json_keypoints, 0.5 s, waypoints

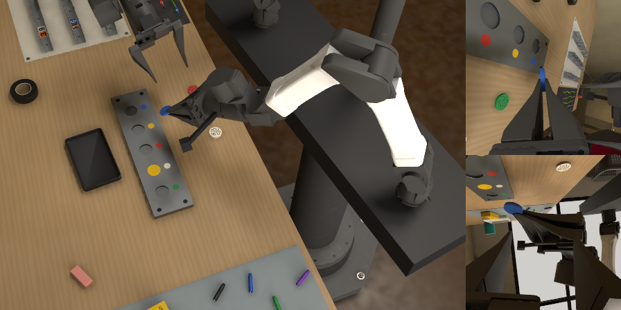R 385 -193 141, -4 87 -48, -98 7 20, 75. L 422 -119 96, 37 -80 -48, 24 -41 88, 4. Camera 771 685 1231, -30 -47 -83, -86 50 3
{"right": {"points": [389.8, -298.4, 199.6, 431.7, -196.7, 132.0, 338.8, -190.3, 150.9]}, "left": {"points": [377.7, -23.6, 153.2, 424.9, -124.4, 106.8, 419.1, -114.3, 85.3]}}

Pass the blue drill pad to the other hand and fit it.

{"right": {"points": [390.1, -332.7, 212.8, 431.7, -230.1, 146.5, 338.7, -224.3, 165.0]}, "left": {"points": [417.8, -57.2, 133.5, 476.1, -143.5, 72.7, 468.7, -132.3, 54.1]}}
